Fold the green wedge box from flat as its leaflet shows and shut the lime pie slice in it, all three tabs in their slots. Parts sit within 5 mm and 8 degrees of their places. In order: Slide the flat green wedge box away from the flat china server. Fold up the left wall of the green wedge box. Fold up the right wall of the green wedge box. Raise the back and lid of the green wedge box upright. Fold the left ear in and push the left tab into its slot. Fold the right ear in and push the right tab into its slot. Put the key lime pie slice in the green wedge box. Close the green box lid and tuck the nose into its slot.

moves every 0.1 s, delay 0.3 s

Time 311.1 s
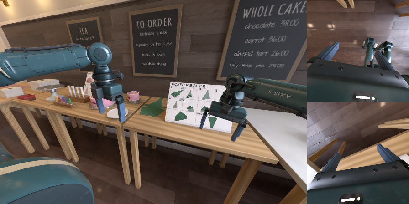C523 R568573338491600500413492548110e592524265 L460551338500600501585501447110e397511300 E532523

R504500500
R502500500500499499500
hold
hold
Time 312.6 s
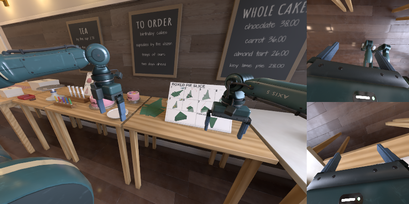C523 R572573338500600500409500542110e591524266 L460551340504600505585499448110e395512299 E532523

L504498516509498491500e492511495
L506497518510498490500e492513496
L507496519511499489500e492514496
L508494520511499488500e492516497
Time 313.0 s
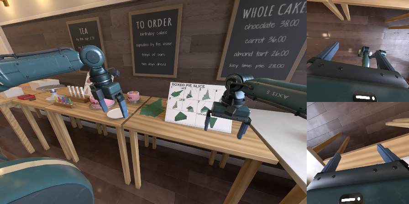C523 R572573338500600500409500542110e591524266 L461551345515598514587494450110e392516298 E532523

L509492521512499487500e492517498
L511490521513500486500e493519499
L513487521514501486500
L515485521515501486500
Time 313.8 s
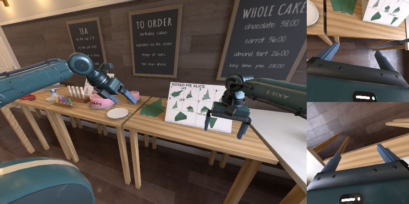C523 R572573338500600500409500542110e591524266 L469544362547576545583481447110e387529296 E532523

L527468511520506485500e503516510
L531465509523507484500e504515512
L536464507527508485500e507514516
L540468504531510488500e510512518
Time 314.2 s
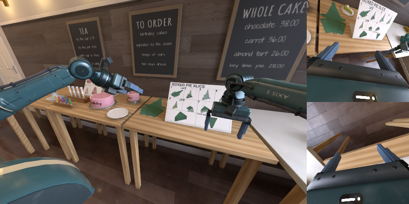C523 R572573338500600500409500542110e591524266 L478534369564551558575478437110e387538299 E532523

L540476498535511492500e511510517
L537484492537512497500e510509515
L534488485541512501500e510507514
Re500499500 L532491479545512504500e510505513
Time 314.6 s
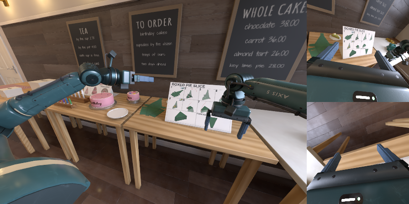C523 R572573338500600500409500542110e591524266 L492520372578514562563491423110e390544306 E532523

L531495472549512507500e511504513
L530497466554511508500e512504514
L528502460558511508500e513504515
L527509455561511508500e513503515
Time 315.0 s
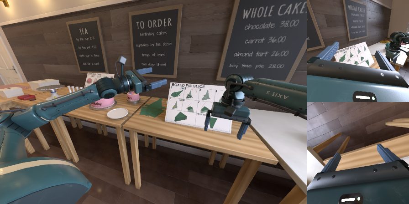C523 R572573338500600500409500542110e591524266 L507515367587482545548538421110e394547312 E532523

L525515453564511507500e515501515
L522523453566512506500e515500515
L518533455567514505500e515497515
L513541459566516503500e516496514
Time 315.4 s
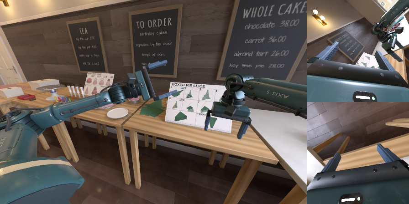C523 R572573338500600500409500542110e591524266 L519515351595470509531591472110e400548318 E532523

L508547464565519502500e517495514
L503551472562521502500e518493511
L498552482559522502500e516491511
L494551491555524502500e515491510
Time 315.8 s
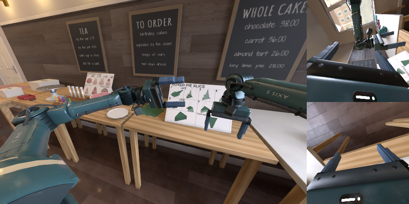C523 R572573338500600500409500542110e591524266 L527528333594489469527579555110e406548324 E532523

L490548499551525502500e515490509
L487545506547526503500e515488508
L484540511543527504500e514488507
L482535517539527505500e514486506
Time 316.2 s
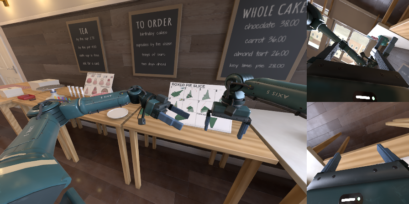C523 R572573338500600500409500542110e591524266 L527549324580529448550514586110e413545329 E532523

L481529521535526506500e512488505
L480524524531525508500e511487504
L480519526528524509500e512488504
L480514526525523509500e511488503
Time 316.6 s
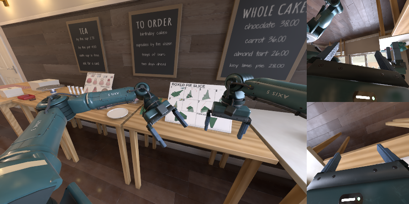C523 R572573338500600500409500542110e591524266 L521566328558566453578471555110e419539332 E532523

L480510526522522510500e509489502
L481506525519520510500e509490502
L482504523517517510500e507490501
L483501521514515510500e505490500
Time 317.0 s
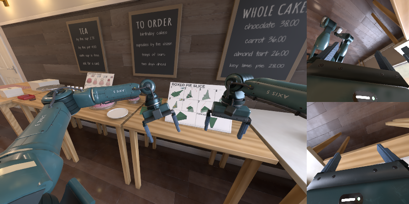C523 R572573338500600500409500542110e591524266 L513575339535589469594467510110e423535333 E532523

L485499519512513509500
L487498517510511509500
L489498514508509508500
L491497511506507506500
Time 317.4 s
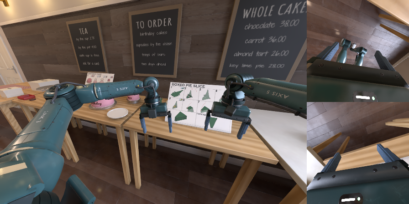C523 R572573338500600500409500542110e591524266 L505577348515598486596482479110e426531334 E532523

L493497509504505504500
L495498506503504503500
hold
hold
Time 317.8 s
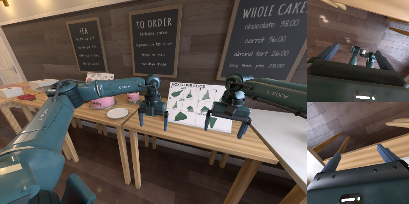C523 R572573338500600500409500542110e591524266 L501576355503600497593496464110e428529334 E532523

hold
B500501500
B501504500
B503507501
B504510501
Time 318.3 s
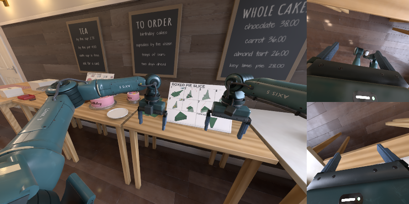C523 R572573338500600500409500542110e591524266 L499575356500600500592500461110e428528334 E532523

B505513502
B506517502
B507520502
B508522502
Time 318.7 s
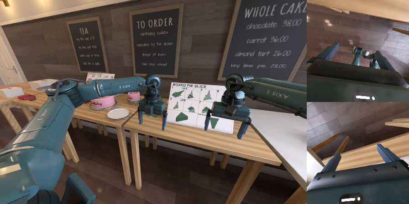C523 R572573338500600500409500542110e591524266 L499575356500600500592500461110e428528334 E532523

B509525502
B510527503
B511530503
B511532504
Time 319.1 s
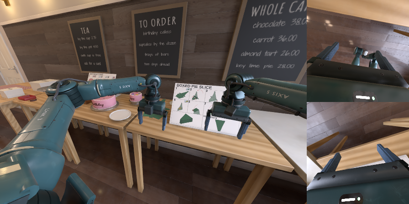C523 R572573338500600500409500542110e591524266 L499575356500600500592500461110e428528334 E532523

B512534503
B513536504
B514537504
B514538504
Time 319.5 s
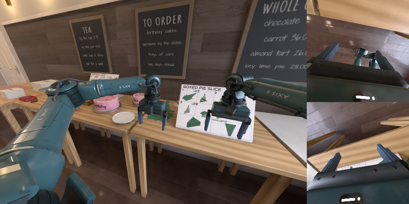C523 R572573338500600500409500542110e591524266 L499575356500600500592500461110e428528334 E532523

B514539504
B514540504
B514541504
B515541504
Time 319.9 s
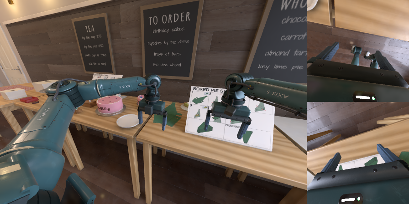C523 R572573338500600500409500542110e591524266 L499575356500600500592500461110e428528334 E532523

B515541504
B515541504
B514541504
B514540505
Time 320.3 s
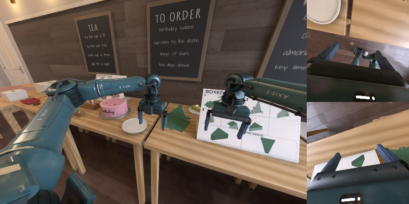C523 R572573338500600500409500542110e591524266 L499575356500600500592500461110e428528334 E532523

B514538504
B513537504
B513536504
B512534504
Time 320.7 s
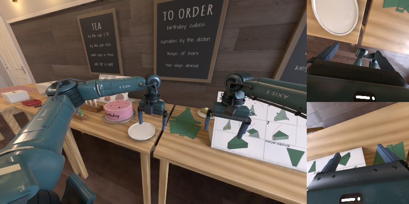C523 R572573338500600500409500542110e591524266 L499575356500600500592500461110e428528334 E532523

B512532503
B511530503
B510528503
B509525503
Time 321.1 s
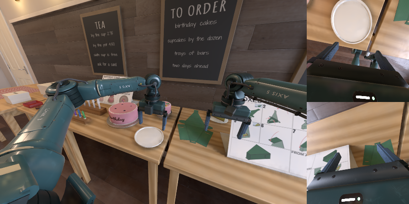C523 R572573338500600500409500542110e591524266 L499575356500600500592500461110e428528334 E532523

B508522502
B507519502
B506517501
B505514501
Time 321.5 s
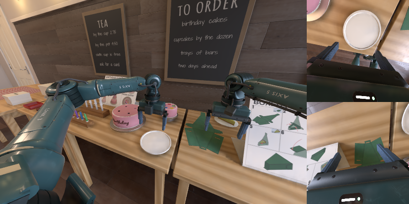C523 R572573338500600500409500542110e591524266 L499575356500600500592500461110e428528334 E532523

B504511501
B502507501
B501504501
hold
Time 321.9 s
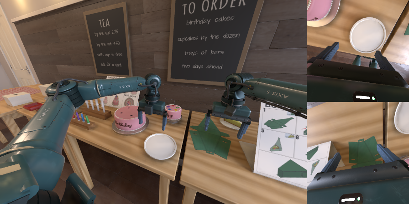C523 R572573338500600500409500542110e591524266 L499575356500600500592500461110e428528334 E532523

hold
hold
R500509500500500500487
R499517500500500500474
